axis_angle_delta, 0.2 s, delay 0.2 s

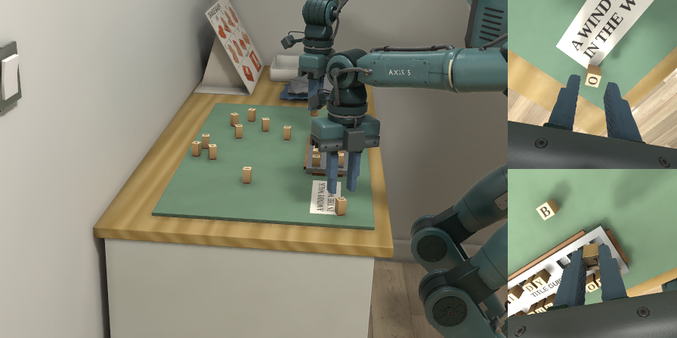R 475 -54 88, 0 2 -100, -34 -94 -2, 15. L 411 368 65, 0 1 -100, -90 -43 0, 27. Base. Camera 434 1583 562, 10 -93 -36, -99 -12 2

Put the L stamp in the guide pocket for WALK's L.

right position: -0.9 1.5 -0.6; rotation: 0.00 0.01 -1.00 45.9; gripper: 1.1
left position: 0.0 -0.1 0.0
base: 0.0 0.0 0.0
